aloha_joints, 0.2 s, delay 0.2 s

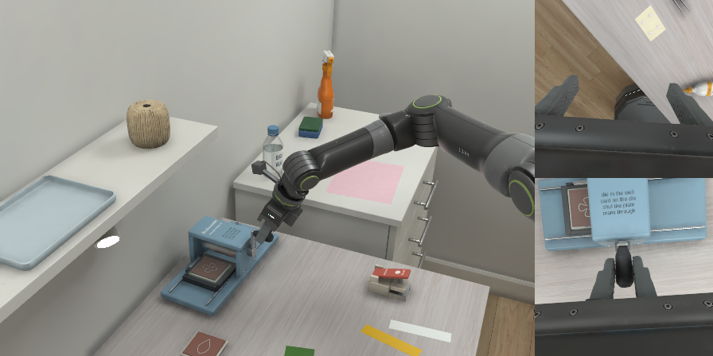R joints -17 84 92 63 -57 54, 401 -682 136, 29 -31 -91, -74 -67 0, 21. L joints 49 11 68 14 -115 8, 641 234 135, 0 0 -100, 0 -100 0, 110. Torso joints 696. Camera 811 398 955, -31 -81 -50, -93 36 0
[0.852, 0.199, 1.184, 0.239, -2.014, 0.145, 1.00, -0.289, 1.462, 1.599, 1.099, -1.000, 0.940, 0.19, 0.696]

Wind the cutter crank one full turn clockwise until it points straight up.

[0.852, 0.198, 1.184, 0.239, -2.014, 0.144, 1.00, -0.290, 1.462, 1.595, 1.102, -0.997, 0.936, 0.31, 0.696]
